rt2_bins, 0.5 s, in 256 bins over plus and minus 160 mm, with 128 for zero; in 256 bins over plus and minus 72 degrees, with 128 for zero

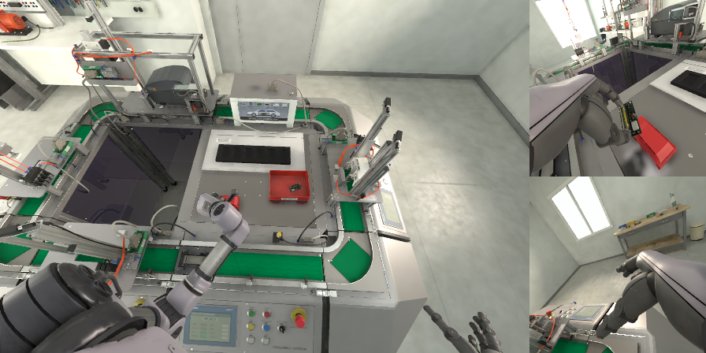R 442 -377 299, 77 37 -51, 45 -89 3, 96, tips 15 -12 123, 26 105 124, 5 106 125, -16 106 122, -40 102 103. L 350 394 131, 33 20 -92, 28 -95 -10, 30, tips 15 -15 124, 23 -75 125, 5 -45 63, -12 -43 56, -28 -40 51. Base. Head 36 60. Camera 214 39 885, 41 29 -87, 59 -81 0

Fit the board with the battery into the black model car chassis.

0 128 128 128 128 128 128 0 128 128 128 128 128 128 128 128 128 128 128 128 128 128 128 128 128 128 128 128 128 215 128 128 128 128 128 128 128 128 128 128 128 128 128 128 128 101 56 154 128 128
